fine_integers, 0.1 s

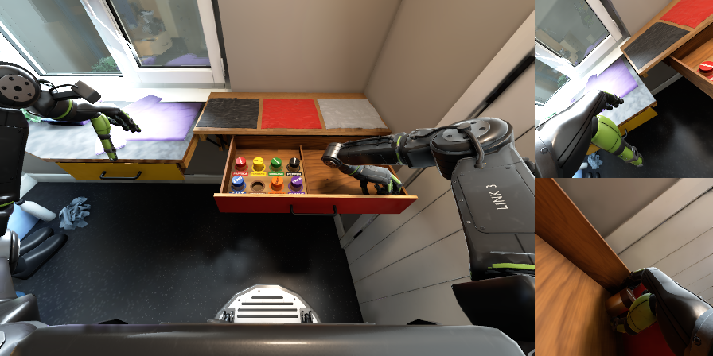R 453 -388 35, -35 -41 -84, -10 -88 47, 56, tips 15 12 124, 24 82 126, 6 83 126, -10 40 66, -21 39 60. L 480 383 239, 0 0 -100, -100 0 0, 96, tips 15 12 123, 21 -106 124, 4 -106 125, -13 -107 122, -28 -104 102. Base. Head 0 50. Camera 99 1 543, 64 0 -77, 0 -100 0
45269,-38802,3528,26268,-2511,-4478,5572,1508,1153,12430,2389,8191,12563,600,8259,12570,-981,4012,6638,-2120,3900,5969,48023,38291,23883,22197,-22193,-5,9600,1502,1196,12309,2112,-10564,12424,401,-10618,12530,-1256,-10691,12154,-2816,-10436,10223,0,0,0,7,8732

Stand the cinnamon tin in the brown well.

45388,-38337,3690,27098,-2347,-4300,5603,1521,1120,12432,2387,8211,12563,597,8257,12570,-987,4049,6609,-2099,3900,5894,48027,38300,23876,22206,-22203,-1,9600,1501,1196,12309,2112,-10565,12424,401,-10618,12530,-1257,-10691,12154,-2817,-10436,10223,-2,-3,1,36,8722
